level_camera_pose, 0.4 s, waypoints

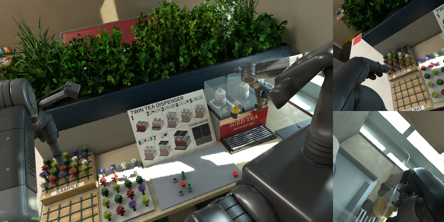R 401 655 954, 1 100 1, 91 -2 41, 15, tips -3 26 125, 33 67 126, 7 45 69, -10 41 62, -22 41 56. L -327 357 411, 0 100 0, 51 0 -86, 96, tips 15 12 123, 21 -106 124, 4 -106 125, -13 -107 122, -28 -104 102. Base. Camera 1670, -7 56 82, 99 13 0
R600664489501600501591498541015t500500500i500500500m500500500r500500500l500500500 L418589353500600500551500414096t500500500i500500500m500500500r500500500l500500500 B500500500

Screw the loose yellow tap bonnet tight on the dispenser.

R600664489501600501591499541000t516519498i492481494m500500499r500500499
